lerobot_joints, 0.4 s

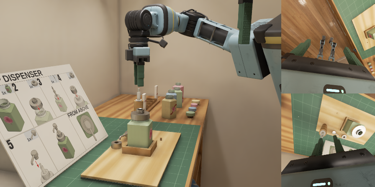R joints 4 110 29 108 109 -88 37, 432 -444 208, -1 1 -100, 17 98 1, 34. L joints 144 24 -76 97 117 -109 81, 425 80 356, 0 0 -100, 0 -100 0, 110. Torso joints 381. Base. Camera 824 421 349, -41 -89 -19, -91 42 0
{"right_j1.pos": 4.4, "right_j2.pos": 110.5, "right_j3.pos": 29.4, "right_j4.pos": 107.8, "right_j5.pos": 109.2, "right_j6.pos": -87.7, "right_j7.pos": 36.7, "right_grip.pos": 30, "left_j1.pos": 143.8, "left_j2.pos": 23.7, "left_j3.pos": -76.5, "left_j4.pos": 97.2, "left_j5.pos": 117.0, "left_j6.pos": -108.9, "left_j7.pos": 81.0, "left_grip.pos": 100, "t1.pos": 380.8, "forward.pos": 0.0, "left.pos": 0.0, "turn_left.pos": 0.0}

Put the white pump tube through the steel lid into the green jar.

{"right_j1.pos": 6.7, "right_j2.pos": 107.3, "right_j3.pos": 28.6, "right_j4.pos": 107.3, "right_j5.pos": 106.8, "right_j6.pos": -91.0, "right_j7.pos": 26.0, "right_grip.pos": 30, "left_j1.pos": 143.8, "left_j2.pos": 23.7, "left_j3.pos": -76.5, "left_j4.pos": 97.2, "left_j5.pos": 117.0, "left_j6.pos": -108.9, "left_j7.pos": 80.9, "left_grip.pos": 100, "t1.pos": 380.8, "forward.pos": 0.0, "left.pos": 0.0, "turn_left.pos": 0.0}
